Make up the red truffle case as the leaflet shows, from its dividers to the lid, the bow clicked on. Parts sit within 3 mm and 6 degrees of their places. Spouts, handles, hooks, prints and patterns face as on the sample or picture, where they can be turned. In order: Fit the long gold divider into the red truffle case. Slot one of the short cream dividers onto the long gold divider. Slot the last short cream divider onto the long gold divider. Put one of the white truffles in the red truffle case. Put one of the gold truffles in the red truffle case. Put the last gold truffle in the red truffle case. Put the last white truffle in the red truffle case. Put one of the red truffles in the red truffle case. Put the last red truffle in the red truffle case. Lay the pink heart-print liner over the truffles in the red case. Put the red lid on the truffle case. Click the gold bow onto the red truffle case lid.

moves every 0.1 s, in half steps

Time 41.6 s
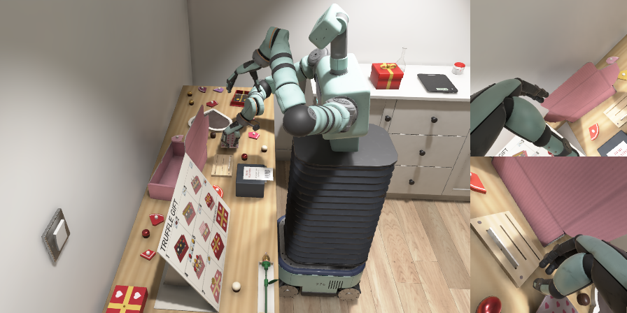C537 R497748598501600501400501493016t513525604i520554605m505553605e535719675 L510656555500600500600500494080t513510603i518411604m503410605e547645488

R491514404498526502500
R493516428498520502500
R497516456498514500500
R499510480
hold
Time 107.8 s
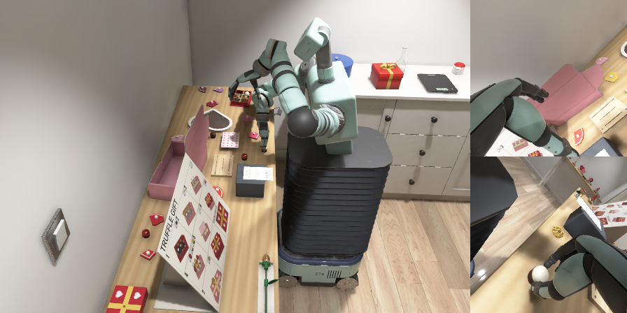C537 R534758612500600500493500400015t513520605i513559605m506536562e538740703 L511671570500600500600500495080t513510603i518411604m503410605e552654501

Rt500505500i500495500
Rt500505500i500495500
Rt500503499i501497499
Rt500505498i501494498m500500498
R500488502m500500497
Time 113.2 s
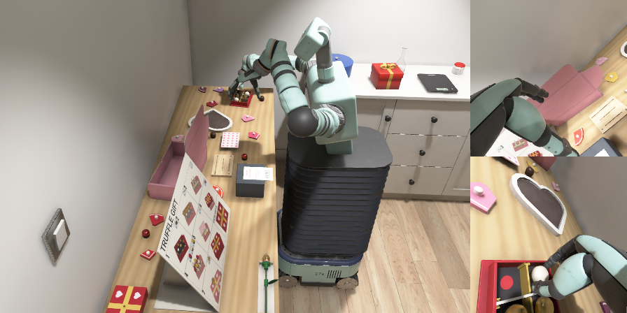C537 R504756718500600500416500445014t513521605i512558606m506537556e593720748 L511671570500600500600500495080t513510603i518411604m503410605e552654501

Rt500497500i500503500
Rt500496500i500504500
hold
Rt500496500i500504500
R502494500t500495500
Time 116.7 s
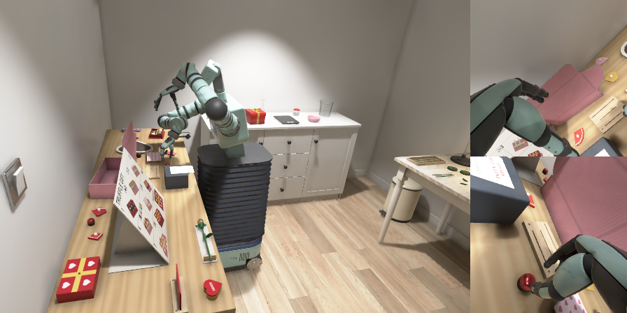C524 R419675620500600500430500429017t513519605i513560605m505536562e401648700 L427597594500600500596500528080t513510603i518411604m503410605e489580543

hold
R501498502t500498500i500502500
R501510504t500495500i500505500
R500522506499498502500
R501526504e511530513
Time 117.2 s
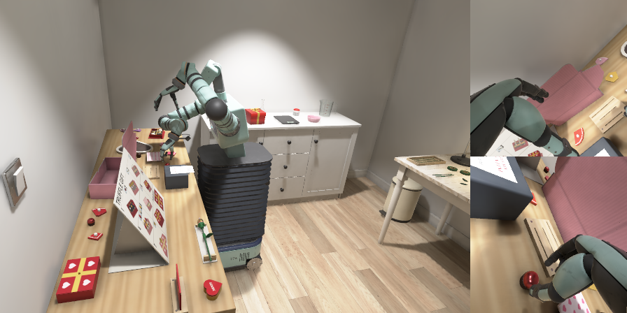C524 R419678620499600500430500428023t513515605i513564605m505536562e401650701 L427597594500600500596500528080t513510603i518411604m503410605e489580543

R503526505e511530511
R503522503498500499500e506520510
R501518502
R499508502500500500500
R501500502
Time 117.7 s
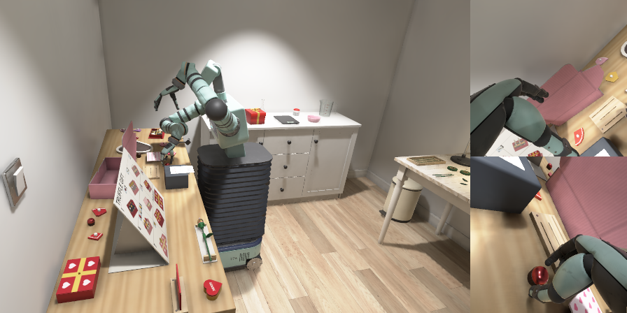C524 R419683621500600500430500428024t513514605i513565605m505536562e403655703 L427597594500600500596500528080t513510603i518411604m503410605e489580543

hold
hold
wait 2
R499496504
hold
R501498504
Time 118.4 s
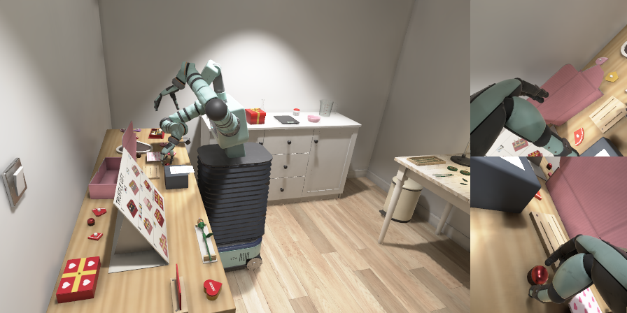C524 R419683621500600500430500428024t513514605i513565605m505536562e403655703 L427597594500600500596500528080t513510603i518411604m503410605e489580543

hold
hold
hold
Rt500507500i500495500
hold
Rt500507500i500495500
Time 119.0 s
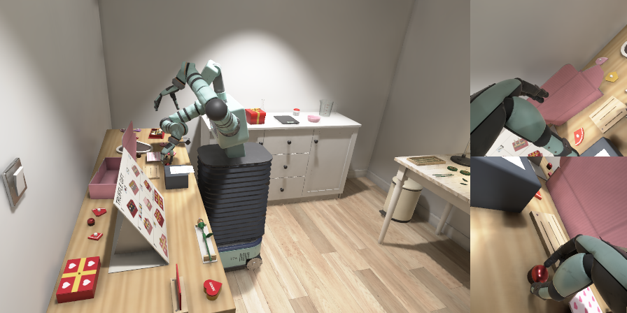C524 R419683621500600500430500428016t513520605i513561605m505536562e403655704 L427597594500600500596500528080t513510603i518411604m503410605e489580543

Rt500506500i500494500
Rt500505500i500494500
Rt500505500i500494500
Rt500503499i500496499
Rt501505498i501494498m500500498
R501486502t500505498m500500497
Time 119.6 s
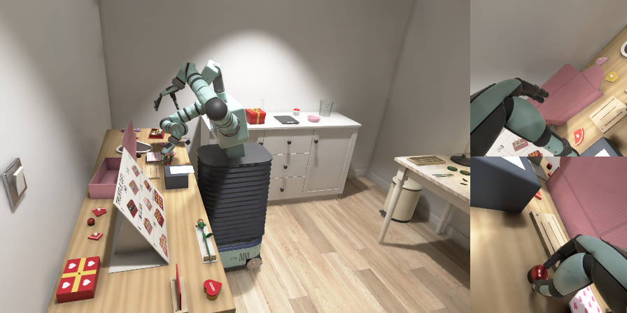C524 R419683621500600500430500428012t513523605i513557605m505536561e403655704 L427597594500600500596500528080t513510603i518411604m503410605e489580543

R501466504t500509498i501492498
R490446514m500500497
R475432530
R457430550
R444440566500498500500i501492499m500500498
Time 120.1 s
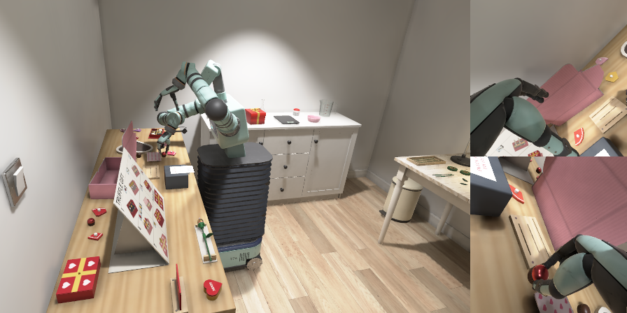C524 R412668629500600500431499428011t512523605i513557605m505536558e398646709 L427597594500600501596500528080t513510603i518411604m503410605e489580543

R436452574
R433464577500498500500e496490590
R434472581e505500593
R435478584502498501500e514500593
R435482586e520500593
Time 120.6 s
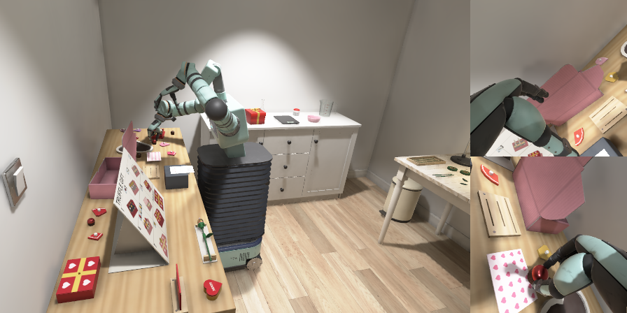C524 R393660651500600500432500426011t512523605i513557606m505536556e397643734 L427597594500600500596500528080t513510603i518411604m503410605e489580543

R437486586500498500500e525502588
R440490589e530502585
R442492590e534500580
R445494593502498501500e538500573
R449498594
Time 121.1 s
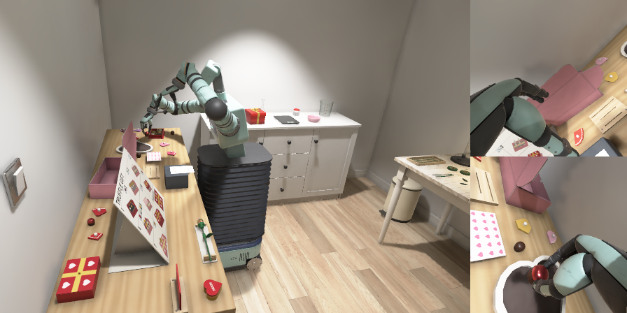C524 R377658676500600499434500425011t512523605i513557606m505536556e406643758 L427597594500600500596500528080t513510603i518411604m503410605e489580543

R453500595502498501500
R458502598
R463504602500498500500t502508498e549502555
R470506602e551506547
R475508603502498501500e550502545
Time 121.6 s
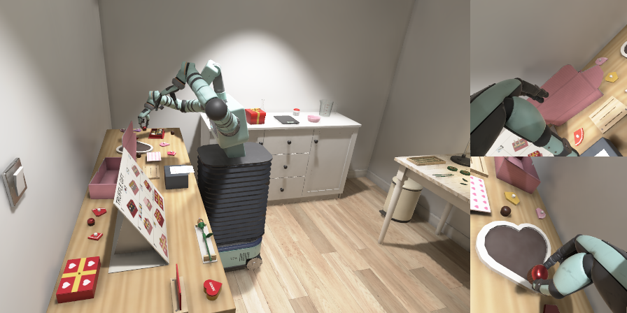C524 R366660703500600499435500424011t513523605i513557606m505536556e420642775 L427596594500600500596500528080t513510603i518411604m503410605e489580543

R483512605502496501500e551502541
R491516606502496501500e554506538
R498516605e555506534
R507520604502498501500e554512530
R515522602e555516526
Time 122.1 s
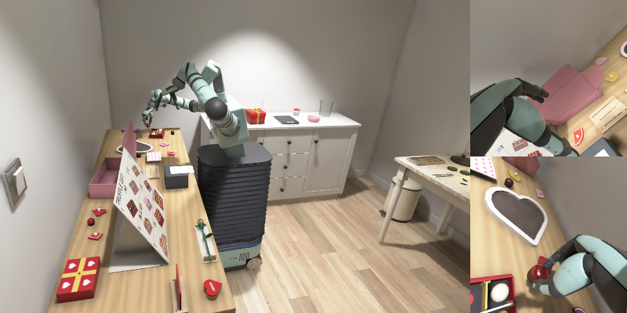C524 R364665733500600499437499422011t513524605i513557606m505536556e436644786 L427597594500600500596500528080t513510603i518411604m503410605e489580543

R520526599502498499500e553518519
R522530591502496499500
R523530573
R518528548
R510518524
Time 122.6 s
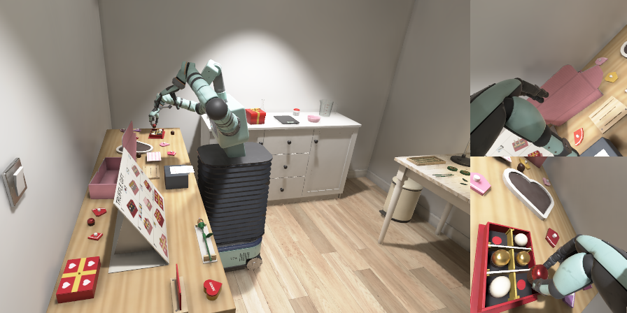C524 R369673753500600500439500421011t513524605i513557606m505536556e449649790 L427597594500600500596500528080t513510603i518411604m503410605e489580543

hold
hold
R502496499
Rt500507499
R502504499
R503514497
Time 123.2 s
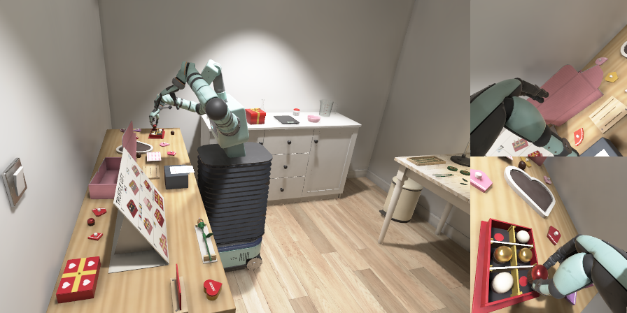C524 R369674753500600500439500421011t513523605i513557606m505536556e449650789 L427597594500600500596500528080t513510603i518411604m503410605e489580543

R501520496
R503522497
R503520497
R502516499
R502510501
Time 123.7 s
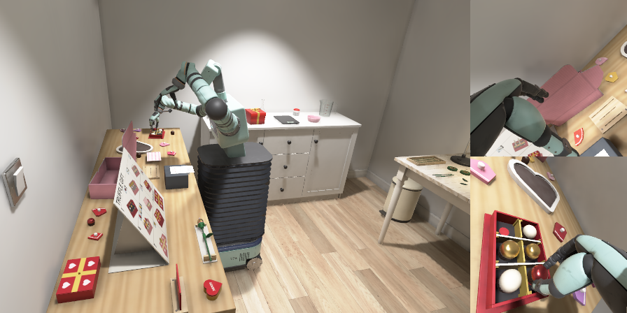C524 R369680752500600500439500421011t513523605i513557606m505536556e450653788 L427597594500600500596500528080t513510603i518411604m503410605e489580543

R502504499
R502498499
hold
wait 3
R503496497
hold
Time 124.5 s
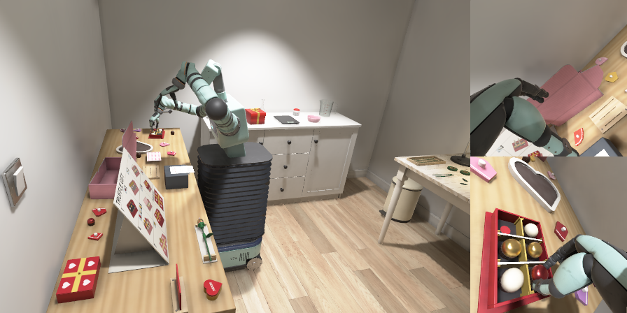C524 R369681752500600500439500421011t513523605i513557606m505536556e450654788 L427597594500600500596500528080t513510603i518411604m503410605e489580543

hold
hold
R502496501499498502500
R501496502
hold
hold
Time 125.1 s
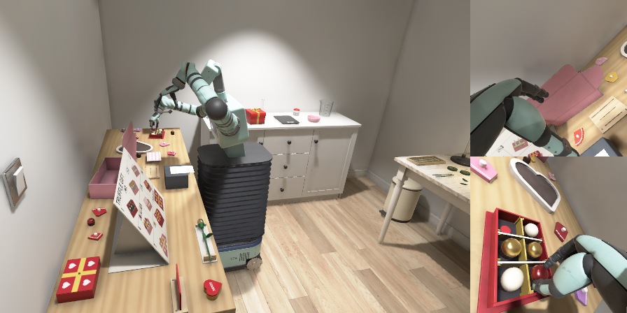C524 R369681752499600500439500421011t513523605i513557606m505536556e450654788 L427597594500600500596500528080t513510603i518411604m503410605e489580543

hold
Lm500501500
Li498500500m500513500
Li497500500m500540488
Li496500500m501546471
Li497500500m502536460
Lm502516469
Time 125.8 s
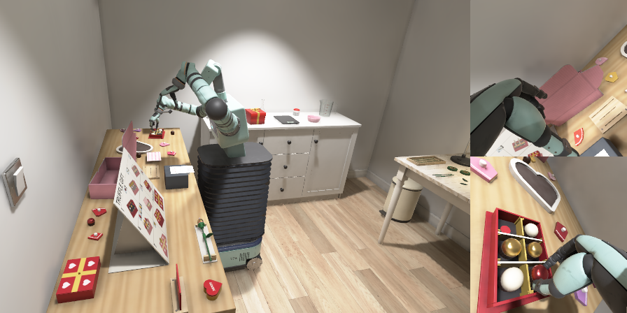C524 R369681752499600500439500421011t513523605i513557606m505536556e450654788 L427597594500600500596500528063t513510603i514411604m504459579e489580543

Li499500500
hold
Lm500500498
Rt500504499i500496499
Rt501500500i500499500
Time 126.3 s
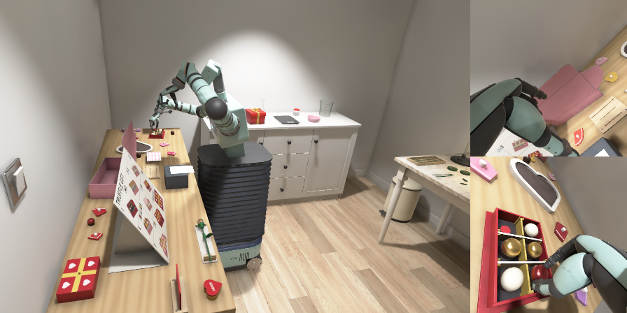C524 R369681752499600500439500421011t513523605i513557606m505536556e450654788 L427597594500600500596500528061t513511603i513411604m505463562e489580543

Rt500499500i500501500
Rt500498500i500502500
Rt500498500i500502500
Rt500496500i500504500
Rt500494500i500505500
Ri500506500
Rt500493500i500507500
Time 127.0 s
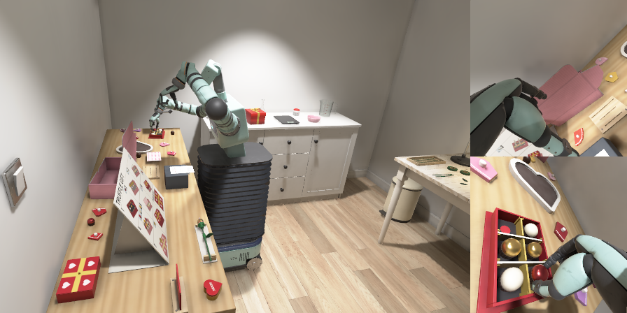C524 R369681752499600500439500421013t513521605i513558605m505536556e450654788 L427597594500600500596500528061t513511603i513411604m505463562e489580543

Rt500492500i500507500
R502488501i500508500 L494496492500498500500
R502470501t500492501 L478492481503494497500
R504446499500502500500t499498500i499500500m500500506e493476509 L456488465504488495500
R509426498498506499500t500505500i500496500 L435484449504484493500
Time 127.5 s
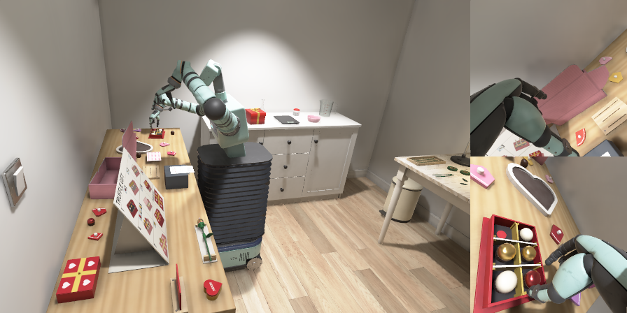C524 R369675753499600500439500421024t513514605i513566605m505536557e450651789 L422595590503600502594497533061t513511603i513411604m505463562e486580543

R519414499498514499500t500509499i500493500m500500502 L425482440505480491500
R531408500500526500500t500504500i500497500m500500502 L419480434505478489500
R539416501500534500500t500503500i500497500 L420480436505478491500
R542430499500536500500t500505499i500495499m500500499e531466517 L423482439504480493500
R542444499500538500500t500499500i500499500m500501501e528476512 L435484449502484492500
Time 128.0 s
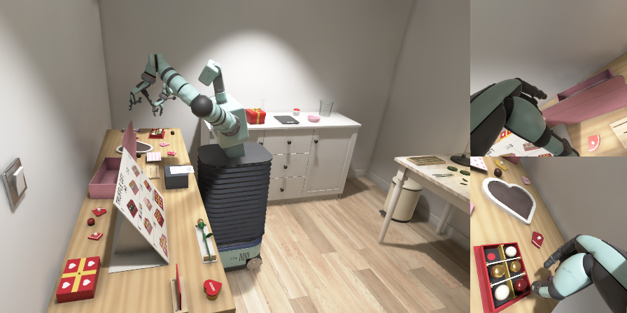C524 R377653753499600500421499439013t513522604i513559605m505536561e456638795 L400591574512599509585485550061t513511603i513411604m505463562e472579549

R541454501499538498500 L454488462499488496500
R541460501499538498500 L475490478500492500500
R544462500500536500500
R544464500500538500500 L503496497
R544468500501538498500
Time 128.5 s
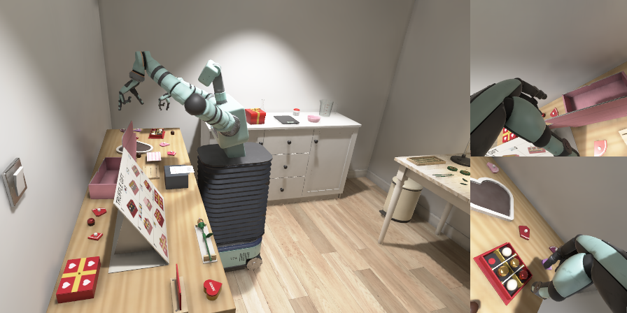C524 R388643753499600500404499471016t513520604i513559605m505537562e465632798 L393589568514598511582482555061t513511603i513411604m505463562e467579552

R540470499501536498500
R537470500498536499500
R531470500498530499500
R523472498501520498500
R515478498501510498500
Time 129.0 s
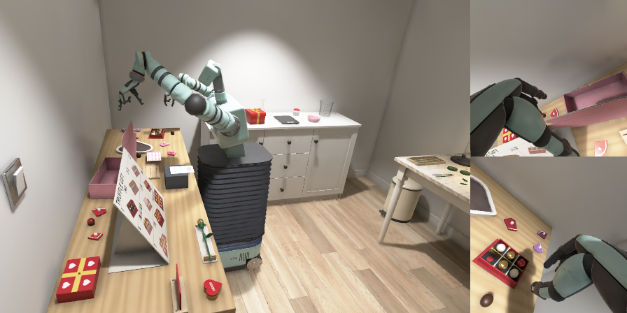C524 R397635753500600500400500500016t513520604i513559605m505537562e470624799 L393589568514598511582482555061t513511603i513411604m505463562e467579552

R506488500
R502496501500500500500
hold
hold
B500501500
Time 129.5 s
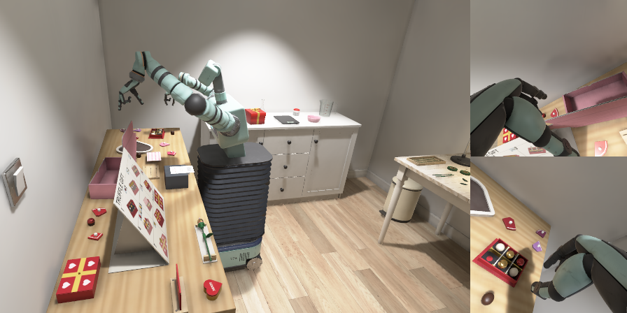C524 R397634753500600500400500501016t513520604i513559605m505537562e470623799 L393589568514598511582482555061t513511603i513411604m505463562e467579552

B500504500
B500509500
L504498495500500500500 B499513500
B499518500
B499523500
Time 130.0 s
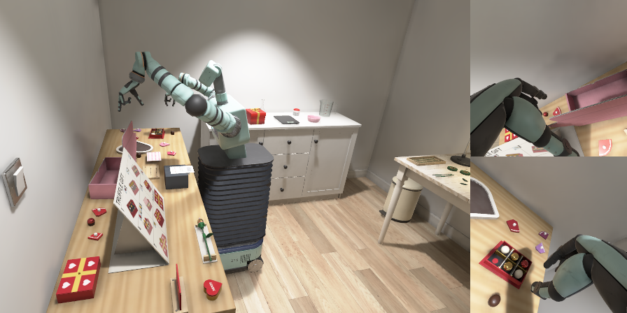C524 R399635748500600499400500501016t513520604i513559605m505537562e472623793 L395589563514598510582482555061t513511603i513411604m505463562e469579547

B499527500
B499531500
B499535500
B499539500
B499544500
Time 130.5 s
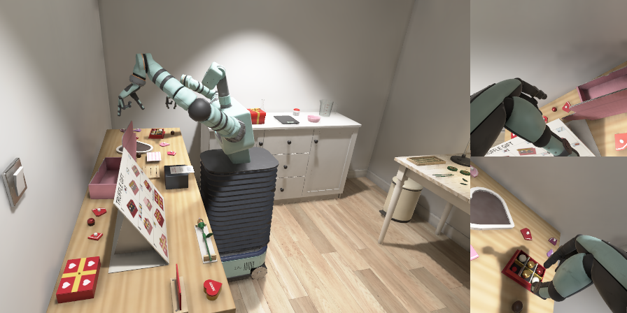C524 R405635731500600499400500501016t513520604i513559605m505537562e477623776 L400589546514598510582482555061t513511603i513411604m505463562e474579530

B499547500
B498550500
B498554500
B498557500
B498560500
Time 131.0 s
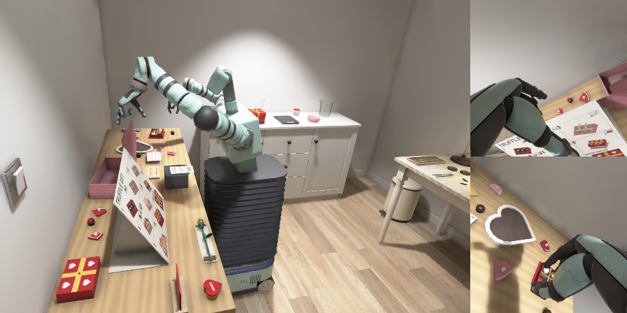C524 R414635704500600499400500501016t513520604i513559605m505537562e486623749 L409589519514598510582482555061t513511603i513411604m505463562e483579503

B498562500
B498565500
B498567500
B498569500
B497570500
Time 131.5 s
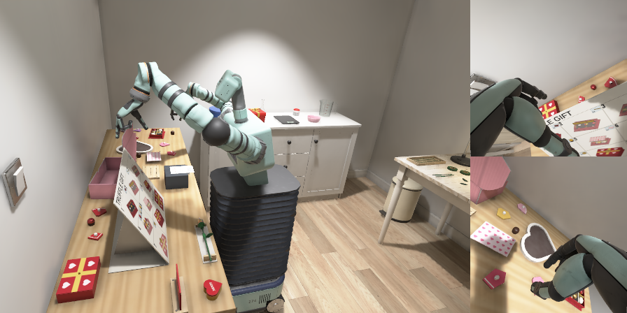C524 R425634669500600500400500501016t513520604i513559605m505537562e498623715 L421589484514598510582482555061t513511603i513411604m505463562e494579468

B497571500
B498572500
B498574500
B497574500
R503494497 B497574500
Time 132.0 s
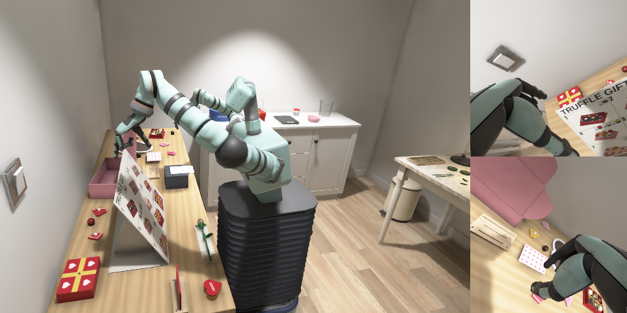C524 R438635631500600500400500501016t513520604i513559605m505537562e511623676 L433589446514598510582482555061t513511603i513411604m505463562e507579430

B498574500
B498573500
B497572500
B497572500
B498571500
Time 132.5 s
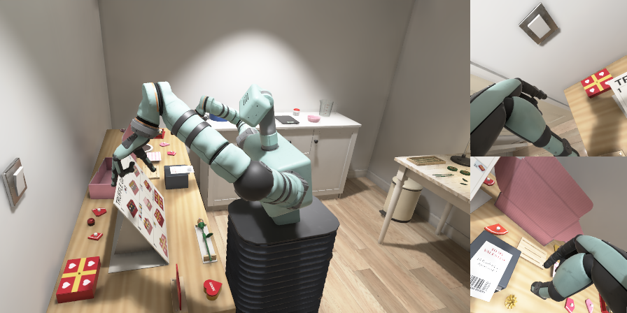C524 R451634592500600500400500501016t513520604i513559605m505537562e524623638 L446589407514598510582482555061t513511603i513411604m505463562e520579392

B498569500
B498567500
B498565500
B498563500
B498560500
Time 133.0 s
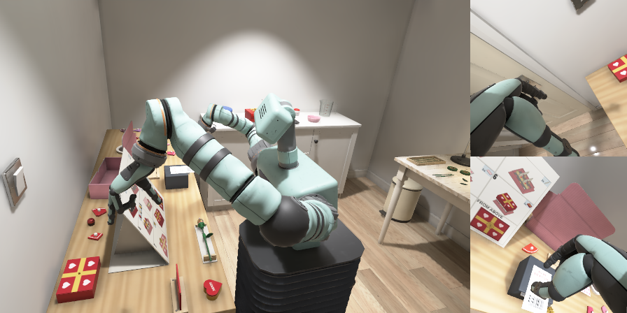C524 R463634557500600500400500501016t513520604i513559605m505537562e535623603 L458589372514598510582482555061t513511603i513411604m505463562e532579357

B498557500
B498554500
B498551500
B498548500
B499544500
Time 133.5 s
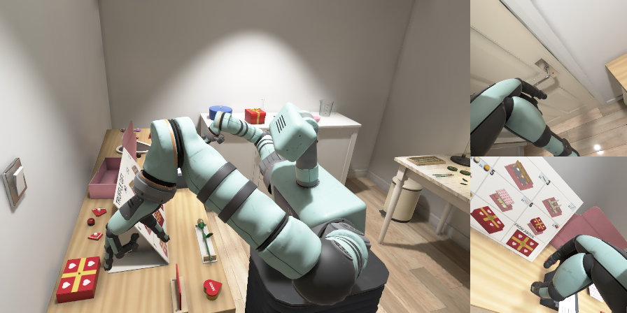C524 R472634529500600500400500501016t513520604i513559605m505537562e544623575 L468589344514598510582482555061t513511603i513411604m505463562e541579329

B499540500
B499536500
B499532500
L503496505 B499527500
B499523500
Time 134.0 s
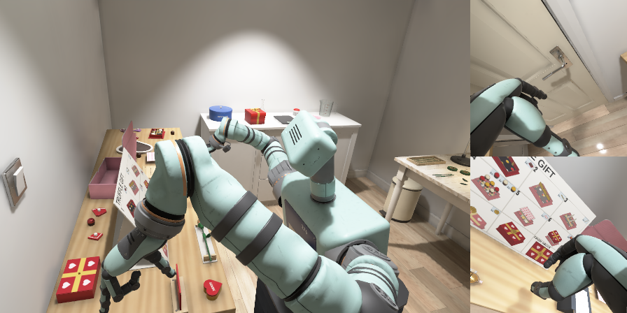C524 R478634511500600500400500501016t513520604i513559605m505537562e550623557 L474590326514598511582482555061t513511603i513411604m505463562e547579310

B499519500
B499514500
B500509500
B500505500
B500502499
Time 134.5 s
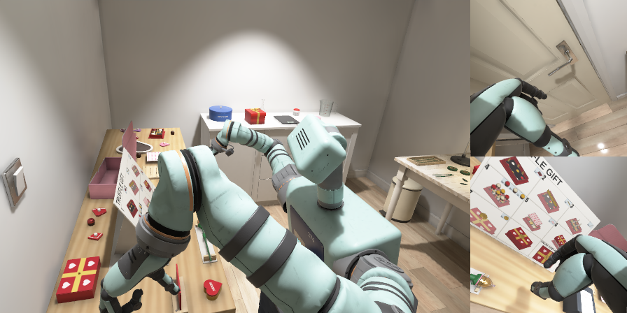C524 R480634504500600500400500501016t513520604i513559605m505537562e553623550 L476589319514598511582482555061t513511603i513411604m505463562e549579304

B500503495
B500506489
B499509483
B499512477
B499515472
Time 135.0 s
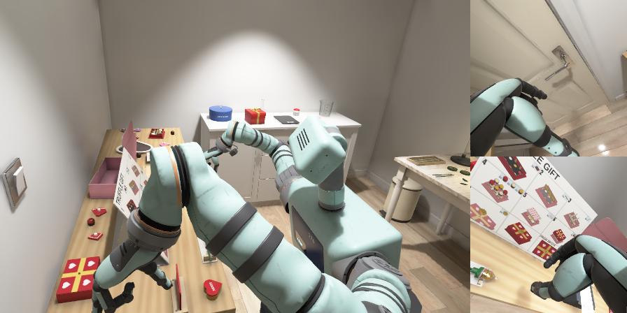C524 R486634506500600499400500506016t513520604i513559605m505537562e561623548 L472589322515598510585482550061t513511603i513411604m505463562e545579302

B500518466
B500520461
B499523455
B499526451
L505496497500500500500 B499528447
